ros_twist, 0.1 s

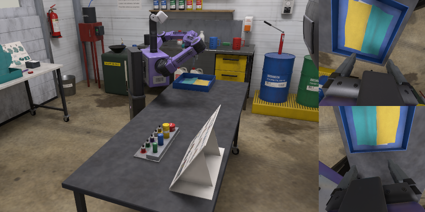R 351 -1 240, -1 2 -100, 85 -53 -2, 91. L 458 168 239, -1 2 -100, -85 53 2, 91. Base. Camera -519 -2063 817, 26 88 -40, 96 -29 -2

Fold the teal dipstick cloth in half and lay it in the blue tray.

right_twist: {linear: {x: -0.018, y: -0.010, z: 0.036}, angular: {x: -0.08, y: 0.01, z: 0.08}}
right_gripper: {position: 0.094}
left_twist: {linear: {x: -0.034, y: -0.012, z: 0.042}, angular: {x: 0.00, y: 0.00, z: 0.00}}
left_gripper: {position: 0.094}
cmd_vel: {linear: {x: 0.000, y: 0.000}, angular: {z: 0.00}}
